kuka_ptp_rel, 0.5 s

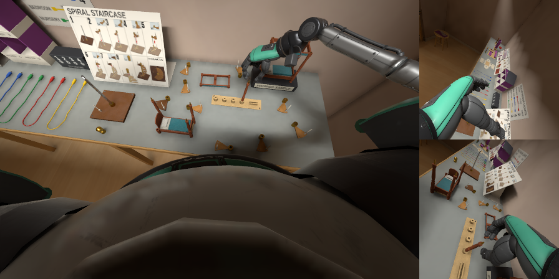R joints 46 65 -56 100 92 -51 -34, 473 -240 175, 2 2 -100, 56 83 2, 26, tips 15 26 124, 23 67 125, 6 67 125, -10 40 66, -21 39 59. L joints 19 123 22 115 84 -89 153, 410 406 686, 89 0 -45, 13 -95 27, 96, tips 15 12 123, 21 -106 124, 4 -106 125, -13 -107 122, -28 -104 102. Torso joints 420. Base. Head -8 68. Camera 59 -8 603, 37 -5 -93, -14 -99 0

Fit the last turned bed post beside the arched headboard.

R: PTP_REL {A1 -2.69, A2 -1.96, A3 -1.03, A4 -2.61, A5 -1.12, A6 3.10, A7 -2.16}
R: GRIP(15.6)
R: SET_thumb({thumb_x 0.1, thumb_y 2.4, thumb_z 0.0})
R: SET_index({index_x 0.0, index_y -3.2, index_z 0.0})
R: SET_middle({middle_x 0.0, middle_y -2.3, middle_z 0.0})
R: SET_ring({ring_x 0.0, ring_y 1.0, ring_z -0.2})
R: SET_little({little_x 1.0, little_y 0.0, little_z 0.5})
L: PTP_REL {A1 0.05, A2 -0.03, A3 -0.01, A4 0.02, A5 0.00, A6 -0.03, A7 -0.01}
